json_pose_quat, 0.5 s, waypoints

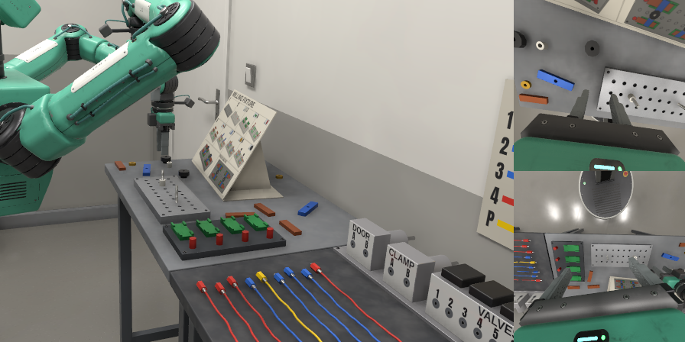R 377 -136 336, 0 0 -100, 0 100 0, 110. L 557 127 108, 0 -1 -100, -20 -98 1, 40. Base. Camera -182 -1364 549, 57 77 -29, 81 -58 6
{"right": {"position": [0.377, -0.136, 0.336], "rotation": [0.001, 0.000, 1.000, -0.001], "gripper": 0.110}, "left": {"position": [0.557, 0.127, 0.108], "rotation": [0.003, 0.995, -0.100, -0.002], "gripper": 0.040}, "base": [0.000, 0.000, 0.000]}

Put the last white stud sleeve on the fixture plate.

{"right": {"rotation": [-0.001, 0.000, 1.000, 0.000]}, "left": {"position": [0.621, 0.250, 0.097], "rotation": [0.001, 0.995, -0.100, -0.002]}}
